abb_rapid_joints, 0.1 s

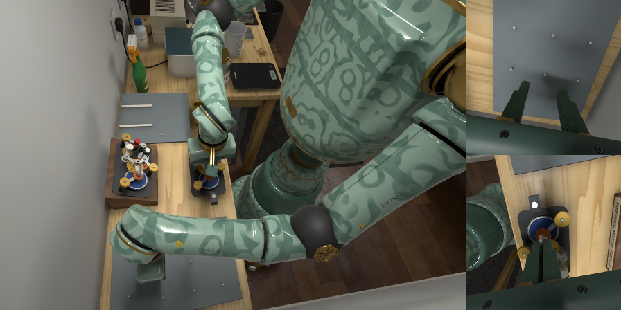R joints 63 2 -96 83 89 -95 -158, 358 54 112, 0 1 -100, 100 3 0, 3. L joints 37 16 -23 66 64 -116 48, 516 260 98, 0 0 -100, 8 100 0, 40. Torso joints 461. Base. Camera 449 394 731, -22 -50 -84, -97 23 12
T_ROB_R: MoveAbsJ [62.7,2.5,-96.0,83.0,89.3,-95.3,-158.0], vmax, fine, tool0;
T_ROB_R: g_MoveTo 2.7;
T_ROB_L: MoveAbsJ [37.4,15.8,-23.1,66.4,64.2,-116.2,48.2], vmax, fine, tool0;
T_ROB_L: g_MoveTo 40.3;
Set_torso [461.2];
Set_base [0.0,0.0,0.0];

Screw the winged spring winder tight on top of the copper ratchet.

T_ROB_R: MoveAbsJ [62.6,2.5,-96.0,83.0,89.2,-95.1,-160.9], vmax, fine, tool0;
T_ROB_R: g_MoveTo 0.0;
